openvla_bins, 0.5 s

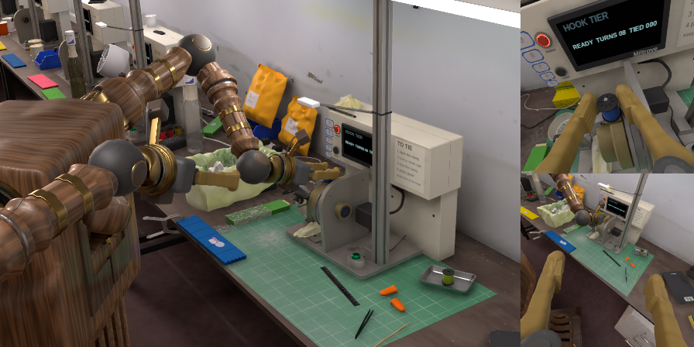R -92 -2 1133, 41 2 91, 89 22 -41, 100. L 152 -5 1709, 79 4 61, 57 31 -76, 24. Camera 881, -6 -91 -40

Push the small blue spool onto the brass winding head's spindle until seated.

128 128 128 128 128 128 255 127 122 125 128 128 128 3
